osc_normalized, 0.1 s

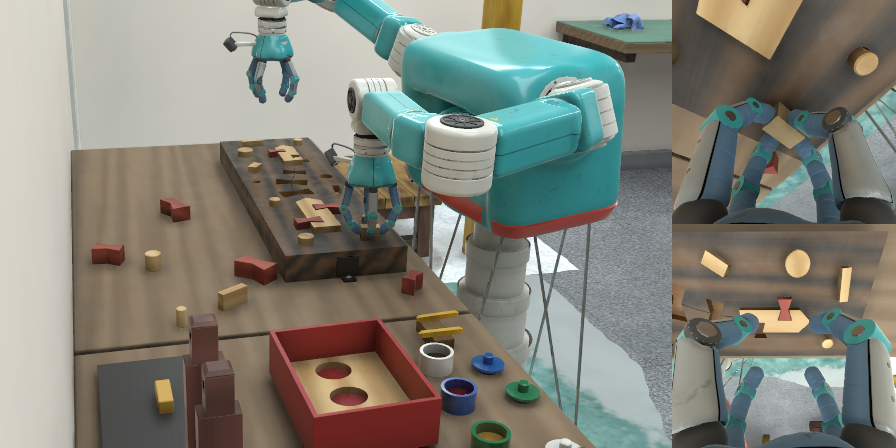R 341 -384 183, -1 0 -100, -79 -61 1, 60, tips 0 -36 123, 36 0 123, 0 37 124, -37 0 124. L 340 113 67, 1 7 -100, -34 -94 -6, 12, tips 0 13 121, 19 0 122, 0 -12 123, -19 0 122. Base. Camera 938 1355 599, -37 -86 -36, -92 39 3

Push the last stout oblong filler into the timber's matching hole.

[0.000, 0.000, 0.000, 0.000, 0.000, 0.000, 0.05, 0.000, 0.000, 0.000, 0.000, 0.000, 0.000, 0.000, 0.000, 0.000, 0.000, 0.000, 0.000, -0.001, 0.006, -0.009, -0.026, -0.008, 0.000, 1.00, 0.000, 0.000, 0.000, 0.000, 0.000, 0.000, 0.000, 0.000, 0.000, 0.000, 0.000, 0.000, 0.000, 0.000, 0.000]
